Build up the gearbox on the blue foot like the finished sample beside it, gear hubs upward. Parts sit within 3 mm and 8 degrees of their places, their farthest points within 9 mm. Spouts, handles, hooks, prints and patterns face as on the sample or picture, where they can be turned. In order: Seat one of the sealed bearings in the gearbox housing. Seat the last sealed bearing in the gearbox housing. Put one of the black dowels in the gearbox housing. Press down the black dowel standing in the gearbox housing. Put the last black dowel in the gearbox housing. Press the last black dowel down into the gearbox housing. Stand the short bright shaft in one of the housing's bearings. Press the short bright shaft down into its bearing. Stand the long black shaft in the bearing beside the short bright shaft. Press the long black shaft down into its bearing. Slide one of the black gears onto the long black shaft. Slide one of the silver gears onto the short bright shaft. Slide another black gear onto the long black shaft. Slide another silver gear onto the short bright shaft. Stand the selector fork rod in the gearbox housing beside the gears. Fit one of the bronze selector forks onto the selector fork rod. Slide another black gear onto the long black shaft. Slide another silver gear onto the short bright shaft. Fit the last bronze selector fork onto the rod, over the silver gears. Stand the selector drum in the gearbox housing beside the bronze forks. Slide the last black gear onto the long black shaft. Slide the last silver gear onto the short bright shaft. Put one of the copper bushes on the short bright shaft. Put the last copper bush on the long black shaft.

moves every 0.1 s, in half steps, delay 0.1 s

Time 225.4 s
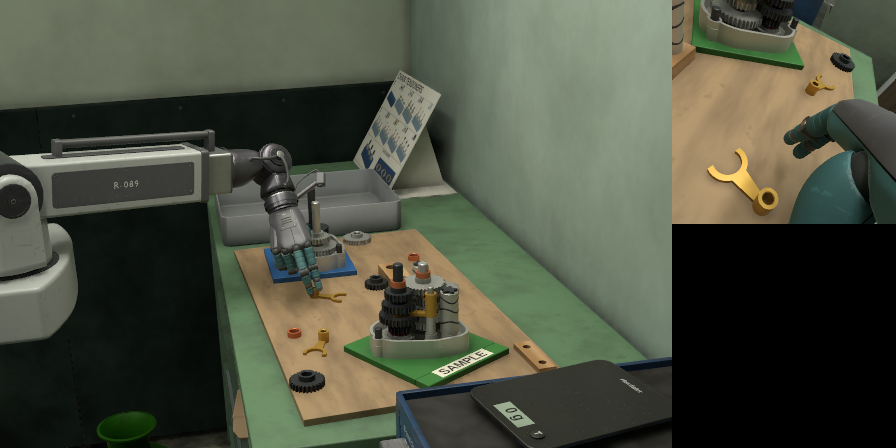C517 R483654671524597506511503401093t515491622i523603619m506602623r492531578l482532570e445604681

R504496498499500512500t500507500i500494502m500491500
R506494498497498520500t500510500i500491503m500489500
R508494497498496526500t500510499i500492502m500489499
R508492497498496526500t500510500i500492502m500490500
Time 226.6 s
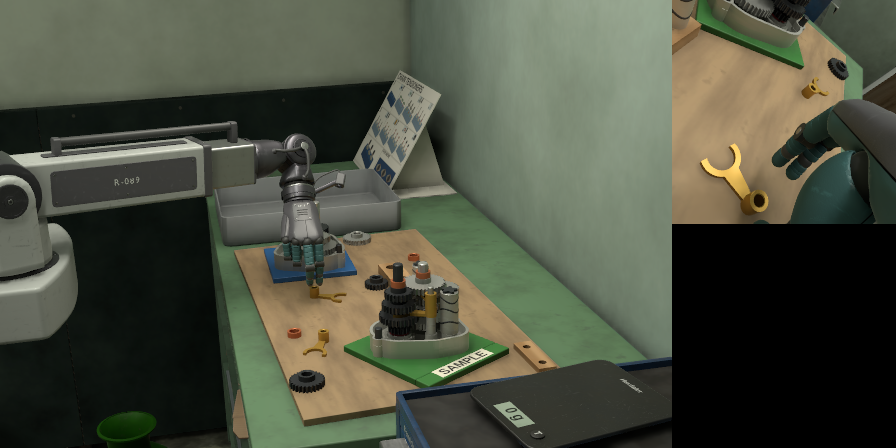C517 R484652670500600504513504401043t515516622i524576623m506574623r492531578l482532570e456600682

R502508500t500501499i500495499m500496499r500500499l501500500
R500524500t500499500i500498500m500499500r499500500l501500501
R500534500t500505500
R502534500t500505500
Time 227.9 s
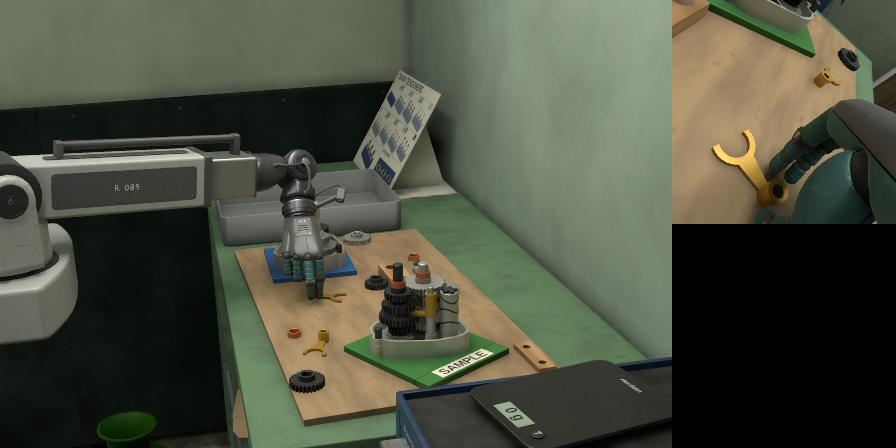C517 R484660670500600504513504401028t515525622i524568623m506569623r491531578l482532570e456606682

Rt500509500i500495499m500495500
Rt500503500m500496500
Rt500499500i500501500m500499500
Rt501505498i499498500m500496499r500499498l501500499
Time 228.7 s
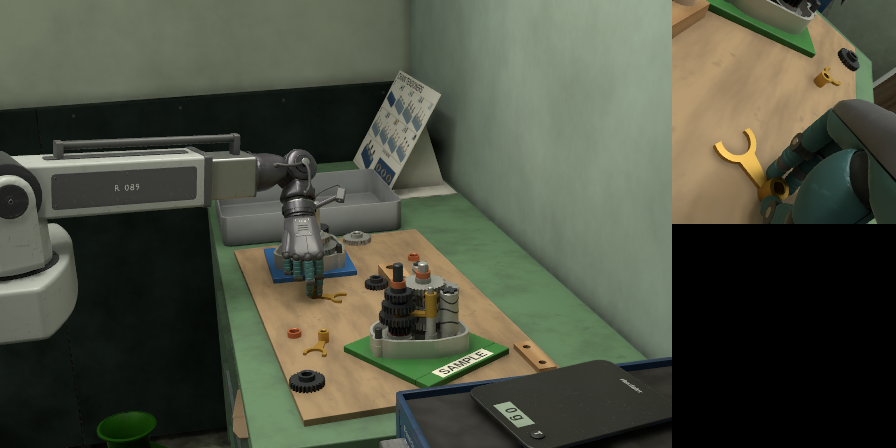C517 R484660670500600504513504401010t515535621i524562623m506559623r491531576l482531568e456606682

Rr500499496l501500496
Rr500499496l501499496
Rr500499496l501500496
R502486500r500499496l501500496
R502462500r500499496
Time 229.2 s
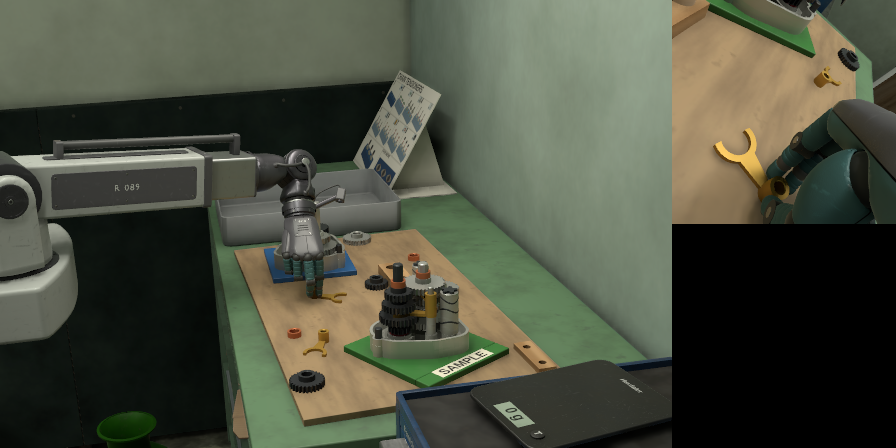C517 R484660670500600504513504401010t515535621i523562622m506559622r491529571l483530561e456606682

R500436502500498500500t500507498r500499496l500500498
R500412506500494500500r500500496l500500498
R497400514500488500500t500509497i499494499m500495498r500500496
R494396525500482500500t500511497m500494498
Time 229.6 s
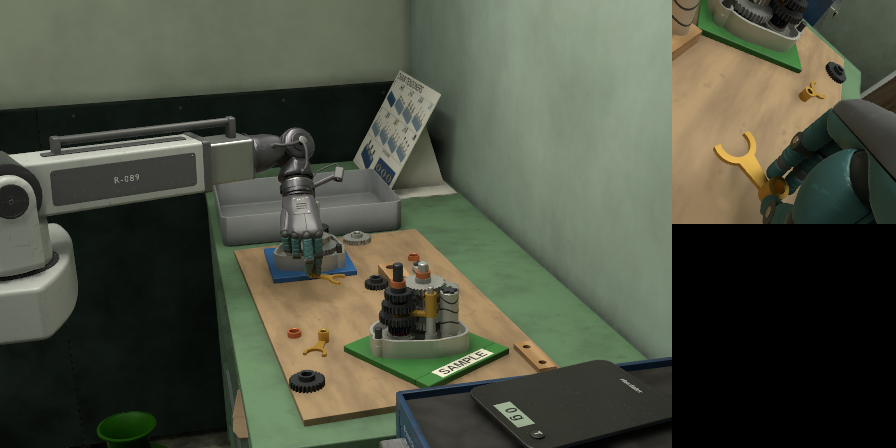C517 R484647671500600504515504401010t516535621i523562623m506559622r492528567l483530558e455595683

R493408537500476500500t500512496i499493499r500500497
R491424547500468500500m499493497
R488446553500462502500
R486464557500460502500r500501498
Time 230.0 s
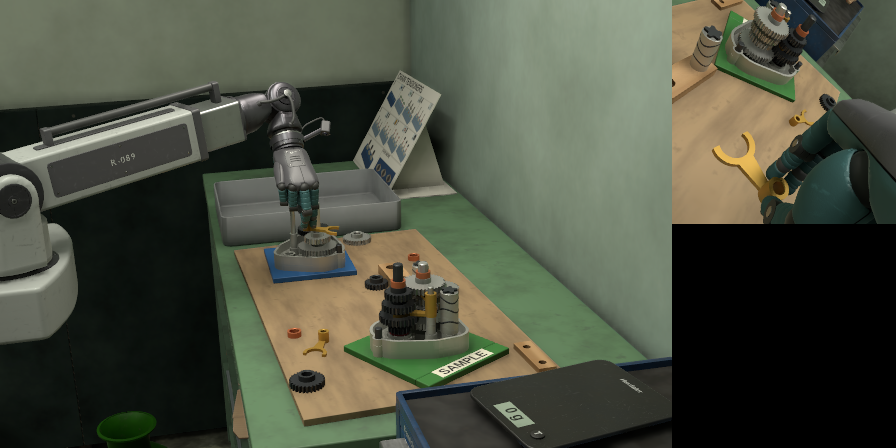C517 R482627679499600504532504405009t515535621i523561623m506559623r492528565l483531556e450579688

R488478555500462500500
R488486555500462500500
R488488555502462500500
R488488555502462500500
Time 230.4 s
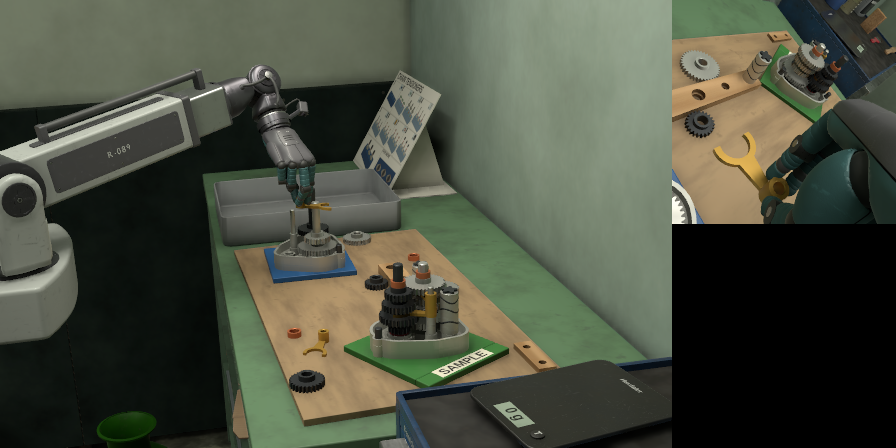C517 R478621692498600502559503419009t515535621i523560622m506558622r492529564l483531556e442574694

R488486553500462500500
R488488553500462500500
R488488553502462500500
R490488551502466500500
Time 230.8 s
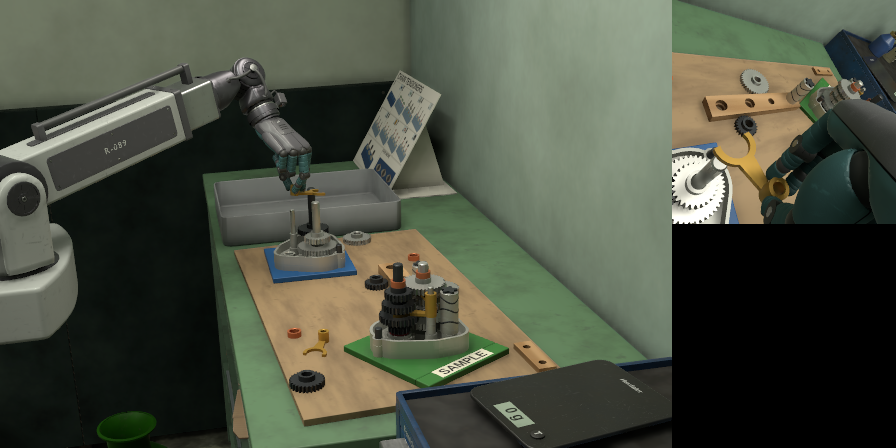C517 R475618704497600501579503439009t515535621i523560622m506558622r492529564l483531556e436572700

R491496541502472500500
R496512526502480500500
R499516514502488500500
R500508504m500495498
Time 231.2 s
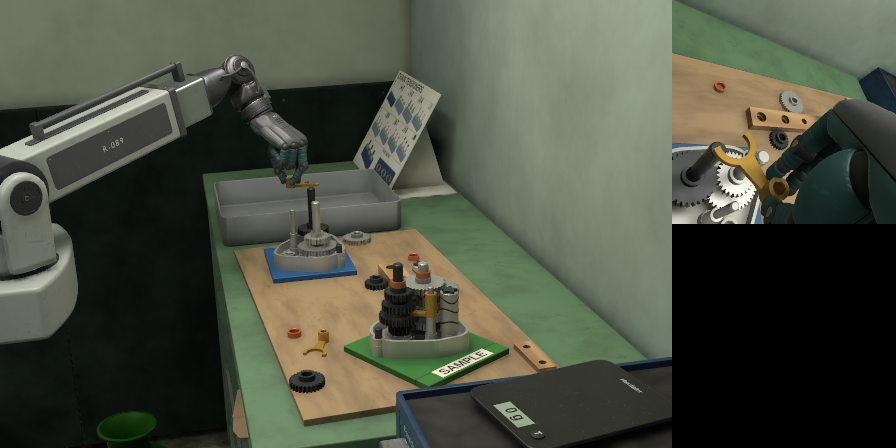C517 R473618713497600501591503458009t515535621i523560622m506558622r492529564l483531556e432572703

Rt501510496i500496499m500496498
Rt500508497i500497499m500497499
hold
R502500498502500500500
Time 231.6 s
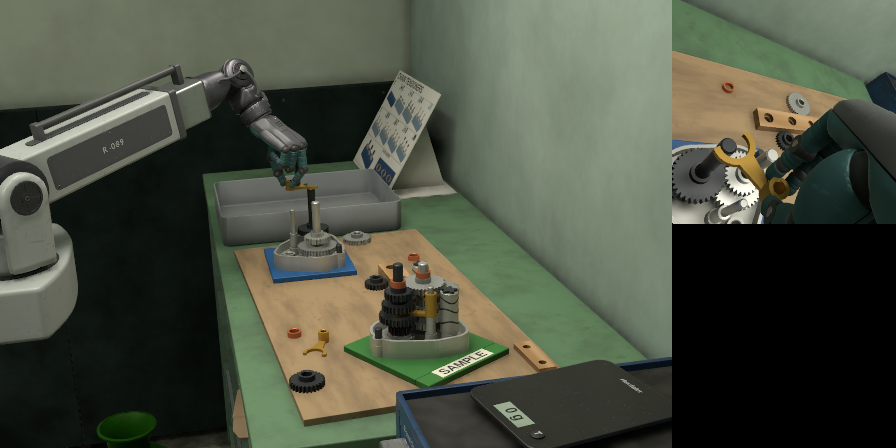C517 R472619714497600502591503460009t515535621i524560622m506559622r492529564l483531556e431573703

R502500498506500496500
R502502498509498491500
R500504498511498491500
R502514498510498493500
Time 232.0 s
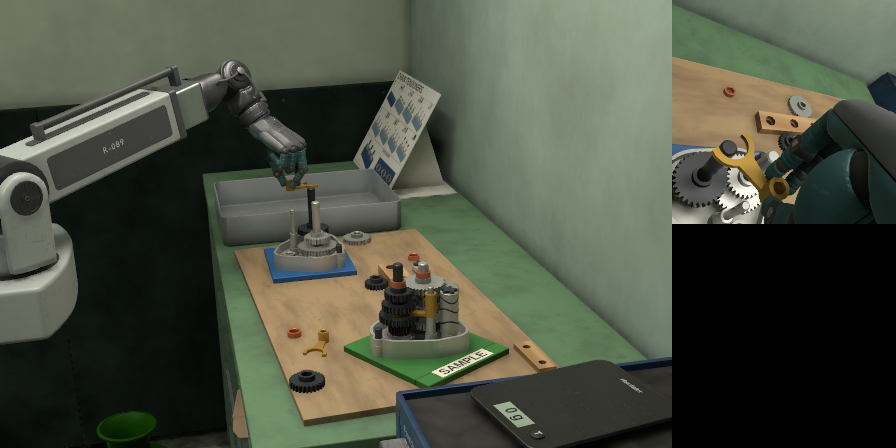C517 R472619714501600505592502460009t515535621i524560622m506559623r492529564l483531556e430574701

R502528498
R502536498502500498500
R502540498
R504538498
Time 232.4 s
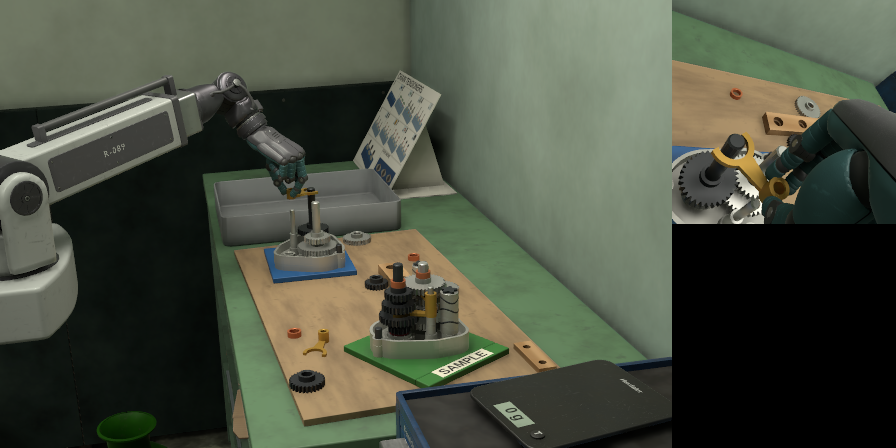C517 R472625714504599510592500461009t514535621i524560622m506559623r492529564l483531556e428579698

R502530498t502509497i499496499m500495498
R502526498t502510497i499495499m500494498
R502530498t502511496m500494497
R504534500t501507497i499496499m500496498
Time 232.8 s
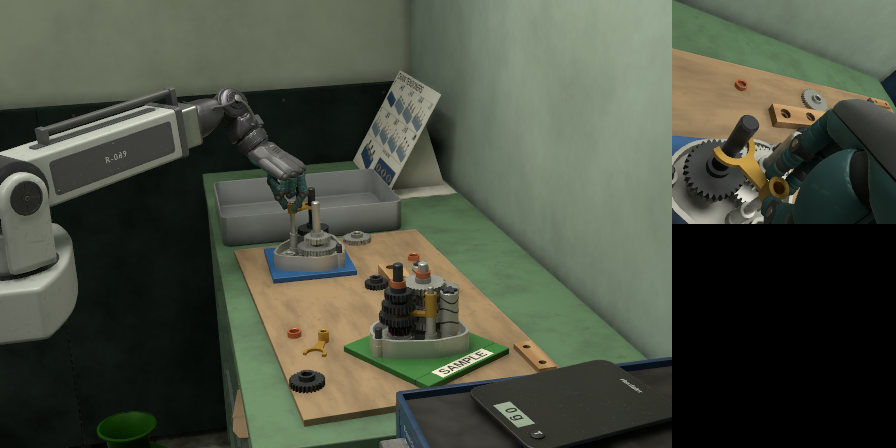C517 R472632714504599510592500461009t515535621i524561623m506559623r492529564l483531556e427585698

R504536500
R502530498
R502514498t500509497
Rt500508498m500497499
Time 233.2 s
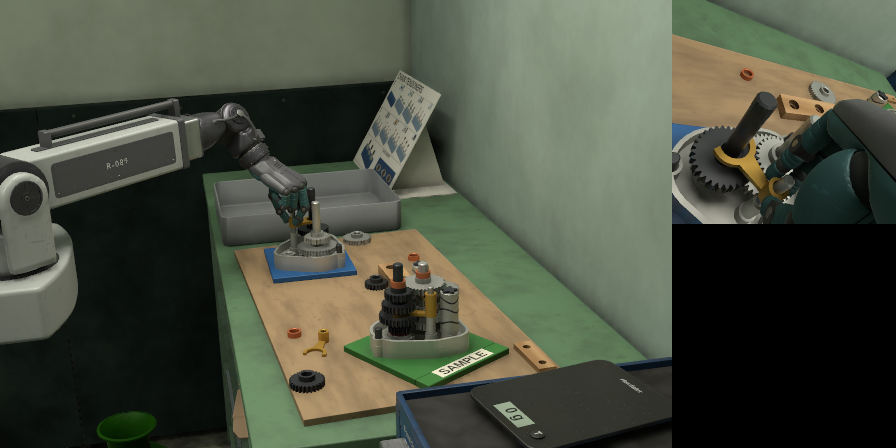C517 R473639714504599510592500461010t515535621i524560622m506558622r492529564l483531556e428591698

hold
hold
R502500498
R502500498500502500500
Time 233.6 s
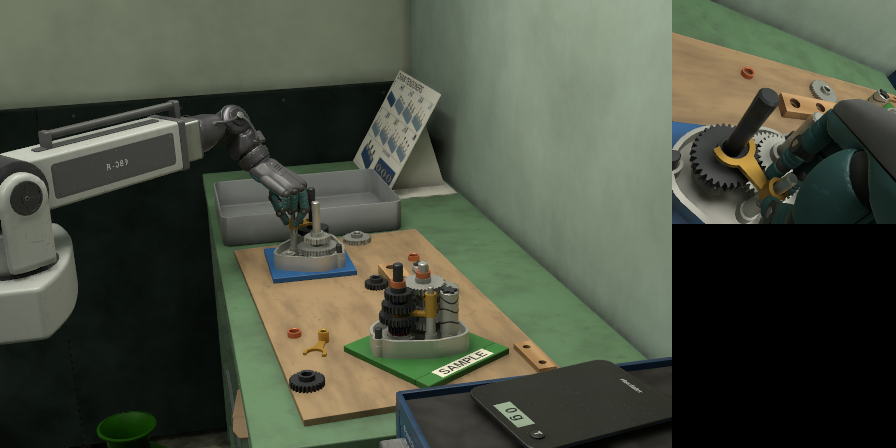C517 R473640714504599510592500461010t515535621i524560622m506559622r492529564l483531556e428591698

R502504498
R502506498
R502504498500498500500
R502502498500494500500
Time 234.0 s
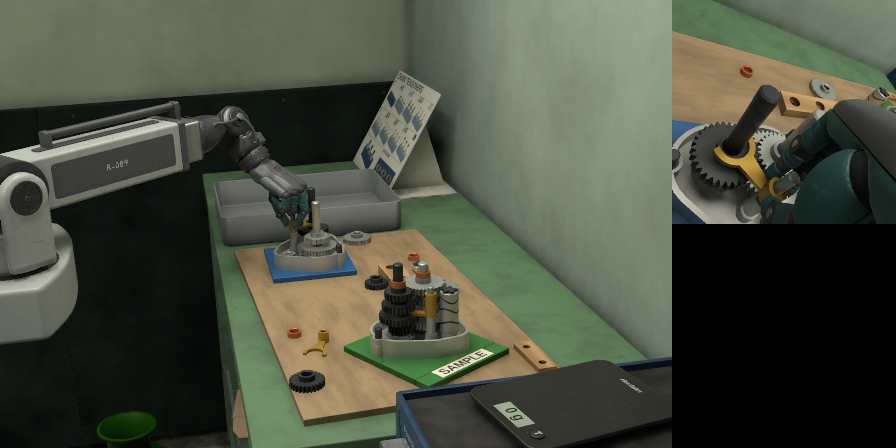C517 R473641714504599510592500460010t515535622i524560622m506559622r492529564l483531556e427592698

R502502498500494500500
R502502498500496500500
R502502498
R502504498500502500500
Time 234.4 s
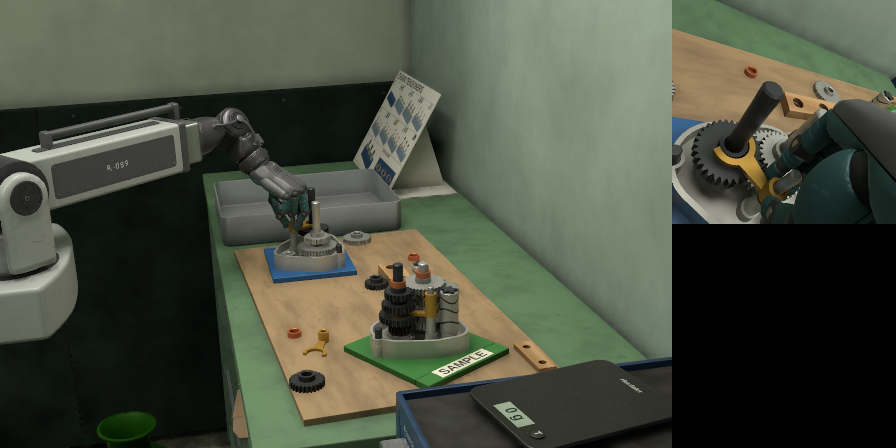C517 R473641714504599510593499463010t515535622i524560622m506559622r492529564l483531556e427592697

R502506500
R502508500
hold
hold
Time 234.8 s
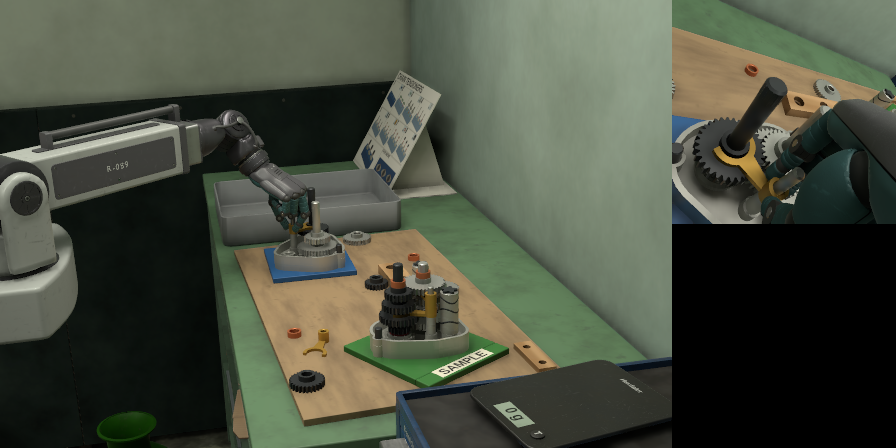C517 R473642714504599509593499463010t515535622i524560622m506559622r492529564l483531556e427593698

R502502498t501506498i499497499m500498499
Rt500502500i500499500m500499500r500500499
Rt500499500i500501500m500501500r500500501l500500501
Rr499500500l499500500
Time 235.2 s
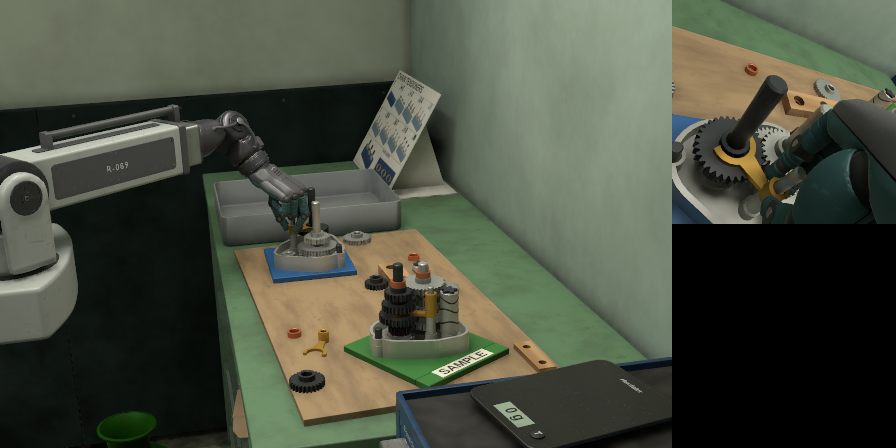C517 R472642714505599509593499463011t515534622i524561623m506559623r492529564l483531556e427593698

Rt500499500i500501500m500501500r500500499l500500499
Ri500501500m500501500r500500499l501500500
Rt500498500i500503501m500503500l501500500
hold
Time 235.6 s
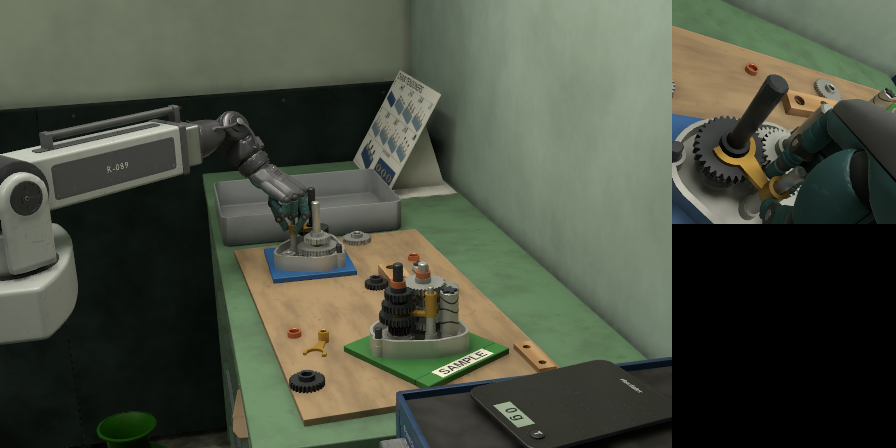C517 R472643714504599509593499463013t515533622i524562623m506560623r492529564l483531556e427593698

hold
Rm500502500r500500503l500500502
R502498498r499501510l500500509
R502484498
R504466498m501501500r500501506l500501510
